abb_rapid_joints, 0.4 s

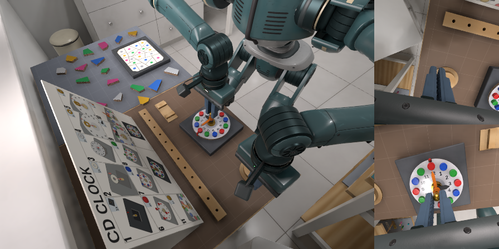R joints 108 0 -106 86 -70 77 85, 412 73 849, 0 0 -100, -8 -100 1, 12. L joints 95 51 -90 89 -88 93 -152, 509 289 858, 1 0 -100, -17 -99 -1, 3. Torso joints 255. Base. Camera 719 321 1332, -38 -45 -81, -71 70 -6
T_ROB_R: MoveAbsJ [108.0,0.5,-105.7,86.0,-70.1,76.8,85.5], vmax, fine, tool0;
T_ROB_R: g_MoveTo 11.8;
T_ROB_L: MoveAbsJ [94.6,51.1,-90.0,89.3,-87.7,93.2,-151.7], vmax, fine, tool0;
T_ROB_L: g_MoveTo 3.3;
Set_torso [254.7];
Set_base [0.0,0.0,0.0];

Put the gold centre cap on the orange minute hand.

T_ROB_R: MoveAbsJ [107.6,0.5,-106.1,86.3,-70.6,76.3,85.7], vmax, fine, tool0;
T_ROB_R: g_MoveTo 0.0;
T_ROB_L: g_MoveTo 6.7;
